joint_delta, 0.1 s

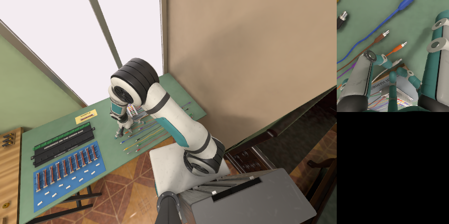R joints -43 42 110 -9 22 36, 449 342 17, 12 3 -99, 96 26 12, 17, tips 0 -16 133, 113 -36 129, 10 14 133, -10 13 133, -112 -37 129. Torso joints 701. Base. Camera 7 169 832, 50 -16 -85, -29 -96 0

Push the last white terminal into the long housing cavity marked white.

R499514502488476511499t500500500i499500501m499500500r500500500l500500500 B500500500
